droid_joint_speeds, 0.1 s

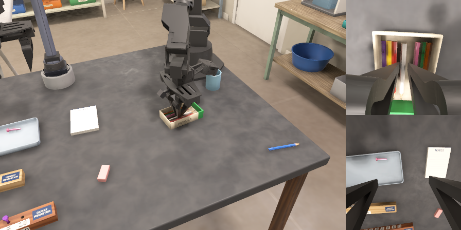R joints 66 16 77 2 86 64, 235 -62 185, -3 4 -100, -3 100 4, 66. L joints 30 5 126 0 49 130, 327 316 19, -1 1 -100, -99 -17 1, 11. Camera 904 111 513, -74 24 -63, 32 95 -2

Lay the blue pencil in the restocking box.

[0.00, 0.00, 0.00, 0.00, 0.00, 0.00, 0.00, 0.00, -0.04, -0.05, 0.00, 0.17, -0.01, 0.85]
